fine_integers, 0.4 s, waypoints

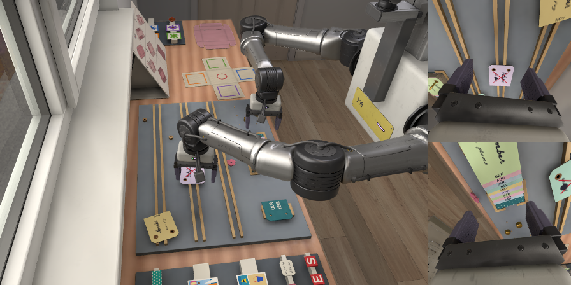R 358 -167 99, 0 0 -100, 97 -25 0, 88. L 620 41 115, 0 0 -100, 97 -26 0, 88. Base. Camera 743 772 894, -17 -73 -66, -98 20 3
35835,-16698,9889,24805,19214,12,8835,62002,4134,11506,24903,19072,-4,8808,0,0,0

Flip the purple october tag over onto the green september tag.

35787,-16570,9872,24721,19356,-81,8835,62010,4220,11493,24899,19080,16,8808,-300,-3160,-1275
